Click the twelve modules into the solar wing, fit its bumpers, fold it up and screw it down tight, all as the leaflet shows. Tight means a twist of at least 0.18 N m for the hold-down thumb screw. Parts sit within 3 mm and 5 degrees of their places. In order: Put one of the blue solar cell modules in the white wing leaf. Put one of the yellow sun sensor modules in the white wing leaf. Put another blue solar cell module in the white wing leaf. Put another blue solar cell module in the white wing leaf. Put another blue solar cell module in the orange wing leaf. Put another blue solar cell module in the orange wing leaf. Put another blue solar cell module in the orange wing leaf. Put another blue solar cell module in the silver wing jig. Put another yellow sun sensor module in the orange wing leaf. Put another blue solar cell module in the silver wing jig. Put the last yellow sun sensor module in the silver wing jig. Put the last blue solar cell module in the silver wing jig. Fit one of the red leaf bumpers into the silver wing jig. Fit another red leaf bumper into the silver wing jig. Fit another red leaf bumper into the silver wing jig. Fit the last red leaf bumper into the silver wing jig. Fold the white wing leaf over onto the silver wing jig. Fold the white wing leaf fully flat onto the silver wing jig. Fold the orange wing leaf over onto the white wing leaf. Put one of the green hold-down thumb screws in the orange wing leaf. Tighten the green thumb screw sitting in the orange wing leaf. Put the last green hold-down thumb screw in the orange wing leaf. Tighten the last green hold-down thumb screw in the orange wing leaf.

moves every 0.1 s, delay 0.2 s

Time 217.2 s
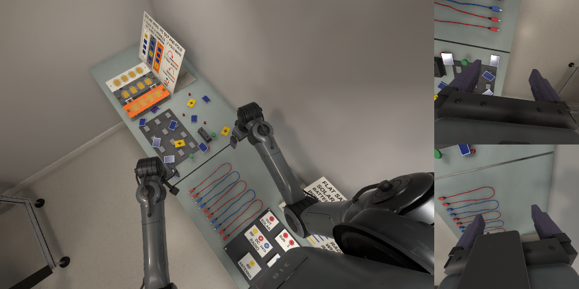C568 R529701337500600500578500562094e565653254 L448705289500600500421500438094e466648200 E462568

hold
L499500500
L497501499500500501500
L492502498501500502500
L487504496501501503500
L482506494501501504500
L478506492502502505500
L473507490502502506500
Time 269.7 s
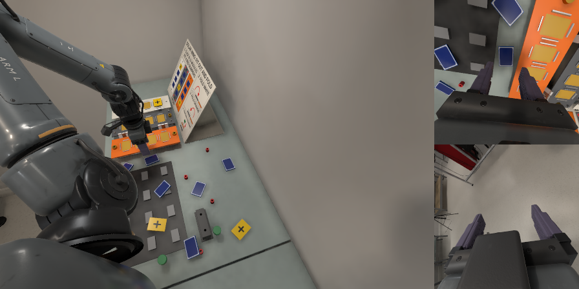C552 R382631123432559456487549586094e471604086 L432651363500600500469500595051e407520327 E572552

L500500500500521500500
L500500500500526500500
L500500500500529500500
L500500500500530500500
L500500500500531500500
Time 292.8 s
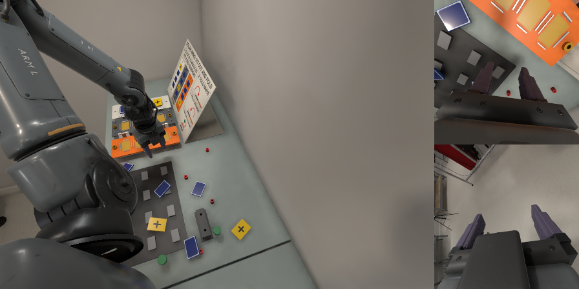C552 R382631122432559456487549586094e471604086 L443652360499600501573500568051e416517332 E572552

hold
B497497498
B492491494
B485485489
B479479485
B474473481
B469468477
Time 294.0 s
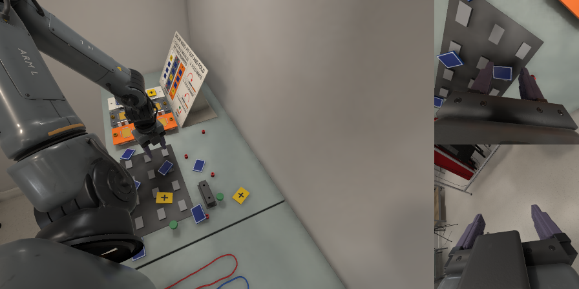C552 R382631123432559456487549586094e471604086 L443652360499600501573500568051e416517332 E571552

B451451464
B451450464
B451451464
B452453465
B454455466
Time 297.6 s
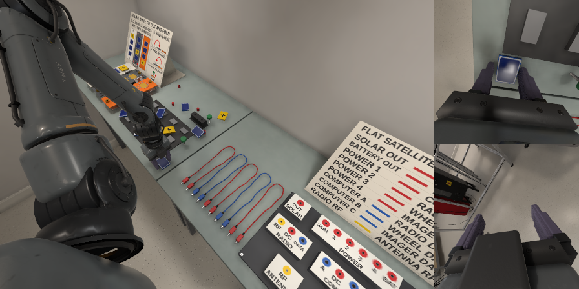C552 R382631123432559456487549586094e471604086 L444671359500600500573500569041e418532345 E572552

hold
L500500500500500500497
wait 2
L500490500
L500480500
L498474504
L496472509
L491476521
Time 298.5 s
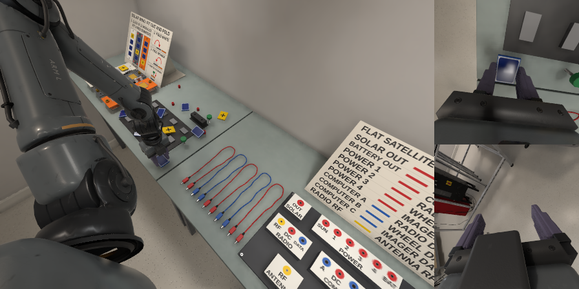C552 R382631123432559456487549586094e471604086 L444666359500600500573500569039e417529343 E572552

L486482533
L482488541
L479492545
L479494545
L479495545
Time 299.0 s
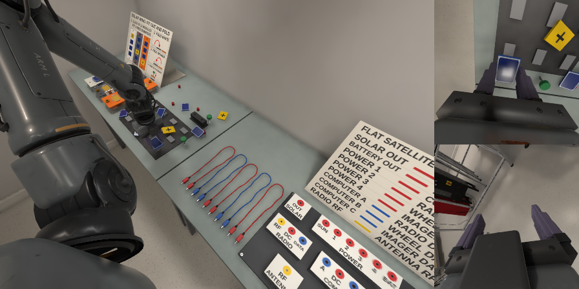C552 R382631123432559456487549586094e471604086 L437655375500600500573500569039e417522337 E572552

L479496546
L480497546
L480497546
L480497545
L480497543
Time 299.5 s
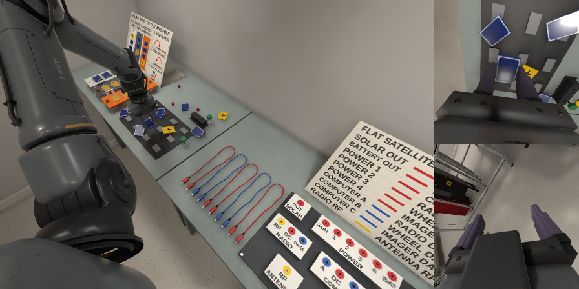C552 R382631123432559456487549586094e471604086 L426653400500600500573500569039e419528343 E572552

L481497541
L486498532
L491499522
L495500511
hold
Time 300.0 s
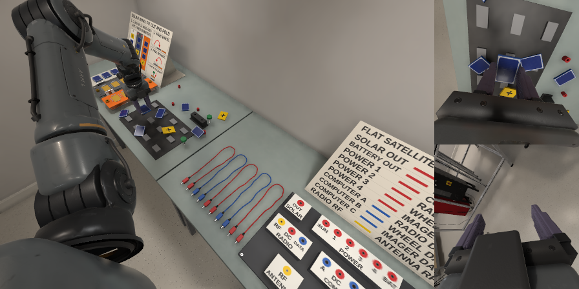C552 R382631123432559456487549586094e471604086 L416651421500600500573500569039e423540352 E572552

hold
L500500500
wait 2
B499503500
B495512500
B489525501
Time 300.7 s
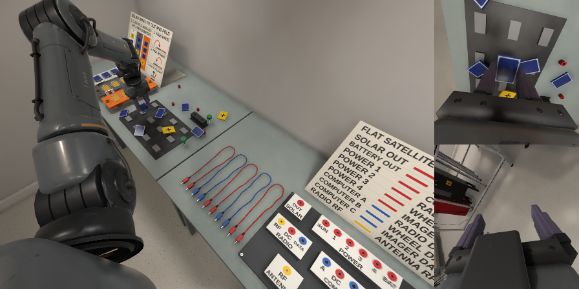C552 R382631122432559456487549586094e471604086 L415652423500600500573500569039e424542353 E571552

B484537501
B480546501
B477552501
B476555501
B476554501
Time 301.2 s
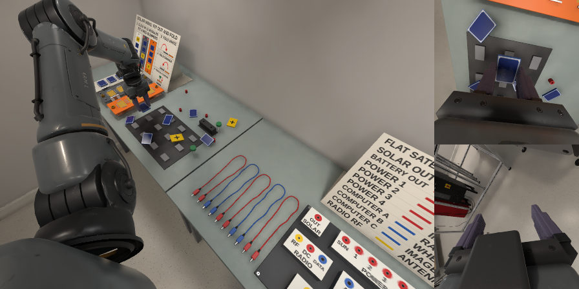C552 R382631123432559456487549586094e473604084 L415651423500600500573500569039e426542351 E571552

B477551501
B480544501
B485534500
B490523500
B496510500
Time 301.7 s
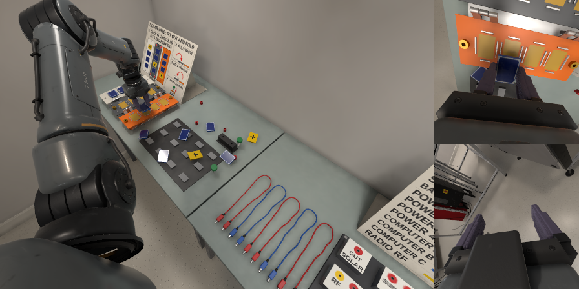C551 R382631123432559456487549586094e473604084 L415651423500600500573500569039e425542351 E572552

hold
hold
hold
hold
hold
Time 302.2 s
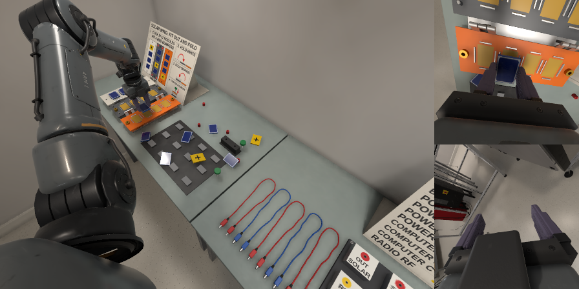C552 R383631122432559456487549586094e471604086 L416652423500600500573500569039e423542353 E571552

hold
hold
L500500500500500500490
L500500500500500500490
L500500500500500500490
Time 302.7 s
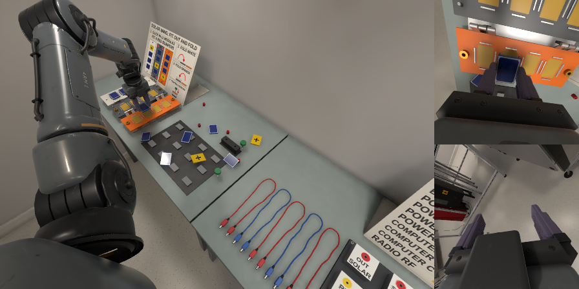C552 R382631122432559456487549586094e471604086 L415651423500600500573500569039e424542353 E571552

hold
hold
hold
L500502501
L501509501
L502516501
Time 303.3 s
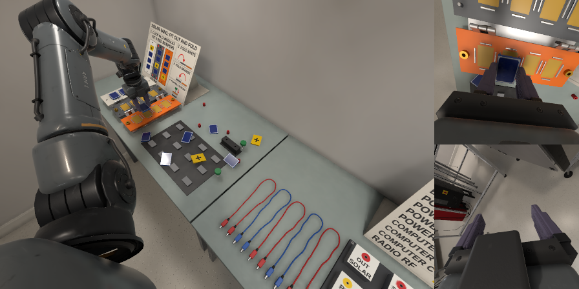C552 R382631123432559456487549586094e471604086 L415651423500600500573500569039e424542353 E572552

L502517501500501500500
L501515501
L500512500
L500510500
L500508500
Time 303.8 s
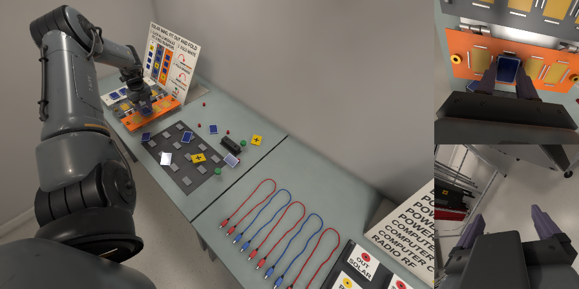C552 R382631122432559456487549586094e471604086 L416659423500600500573500568039e424547355 E571552

L500507500
L501510499
L501512499
L500512499
hold
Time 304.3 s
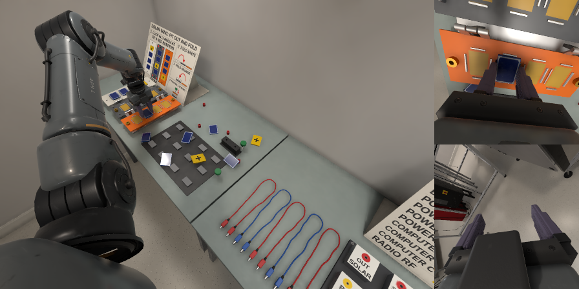C552 R382632123432559456487549586094e471604086 L416661423500600500573500568039e424549356 E572552

L500513499
L500511500
L500508500
L500505500
L500503500
L500502500
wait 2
L500500500
hold
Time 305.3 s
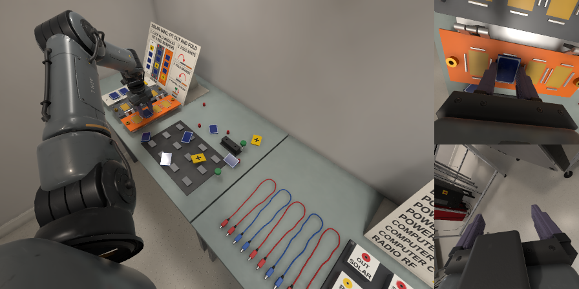C552 R382631123432559456487549586094e471604086 L416661423500600500573500568039e424549356 E572552

hold
hold
L500500500500500500510
L500500500500500500507
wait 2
L500498500
L500491500
L503483498500501500505
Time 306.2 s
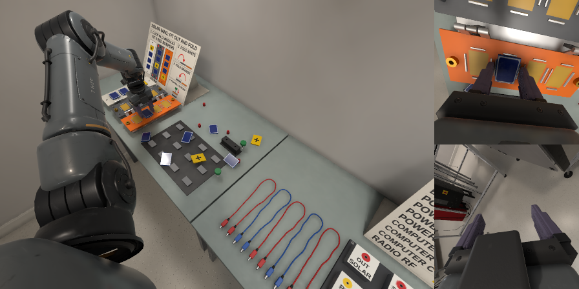C552 R382631122432559456487549586094e471604086 L416661423500600500573500568046e424549356 E572552

L509479493501506499500
L517480488502512498500
L526486481504518497500
L533492476505522497500
L534497475506525496500
